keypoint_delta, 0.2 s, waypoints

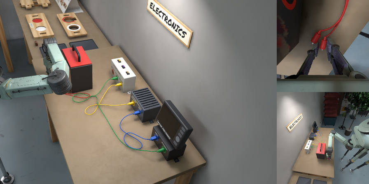R -431 1126 1381, -6 100 5, -72 0 -70, 24. Base. Camera 1146, 7 66 75, 100 -10 0

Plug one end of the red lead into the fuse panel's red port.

R510500489483500484517500518 B500500500
